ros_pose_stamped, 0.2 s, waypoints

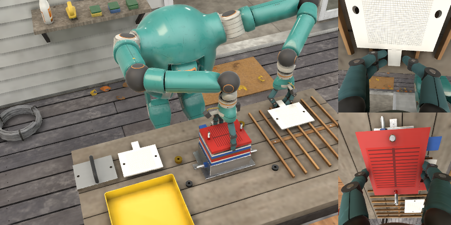R 559 2 139, 1 0 -100, -100 0 -1, 113, tips 0 -65 147, 12 65 148, -12 65 148. L 366 349 21, 0 3 -100, -1 -100 -3, 33, tips 0 26 145, 12 -24 146, -12 -25 146. Base. Camera 1437 -438 1146, -71 19 -68, 31 95 -5
right_pose: {position: {x: 0.5587, y: 0.0024, z: 0.1386}, orientation: {x: -0.706, y: 0.709, z: -0.001, w: 0.003}}
right_gripper: {position: 0.1134}
right_thumb: {thumb_x: 0.0000, thumb_y: -0.0653, thumb_z: 0.1474}
right_index: {index_x: 0.0115, index_y: 0.0651, index_z: 0.1481}
right_middle: {middle_x: -0.0115, middle_y: 0.0652, middle_z: 0.1481}
left_pose: {position: {x: 0.3663, y: 0.3494, z: 0.0206}, orientation: {x: -1.000, y: 0.004, z: 0.000, w: 0.015}}
left_gripper: {position: 0.0332}
left_thumb: {thumb_x: 0.0000, thumb_y: 0.0257, thumb_z: 0.1447}
left_index: {index_x: 0.0115, index_y: -0.0245, index_z: 0.1462}
left_middle: {middle_x: -0.0115, middle_y: -0.0247, middle_z: 0.1465}
base: {forward: 0.0000, left: 0.0000, turn_left: 0.000}

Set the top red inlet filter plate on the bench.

right_pose: {position: {x: 0.5582, y: 0.0024, z: 0.1725}, orientation: {x: -0.705, y: 0.709, z: -0.003, w: 0.004}}
right_gripper: {position: 0.0990}
right_thumb: {thumb_x: 0.0000, thumb_y: -0.0252, thumb_z: 0.1479}
right_index: {index_x: 0.0115, index_y: 0.0344, index_z: 0.1503}
right_middle: {middle_x: -0.0115, middle_y: 0.0339, middle_z: 0.1511}
left_pose: {position: {x: 0.3660, y: 0.3415, z: 0.0457}, orientation: {x: -1.000, y: 0.004, z: 0.000, w: 0.015}}
left_gripper: {position: 0.0330}
left_thumb: {thumb_x: 0.0000, thumb_y: 0.0257, thumb_z: 0.1457}
left_index: {index_x: 0.0115, index_y: -0.0247, index_z: 0.1461}
left_middle: {middle_x: -0.0115, middle_y: -0.0246, middle_z: 0.1464}
base: {forward: -0.0007, left: -0.0006, turn_left: 0.000}
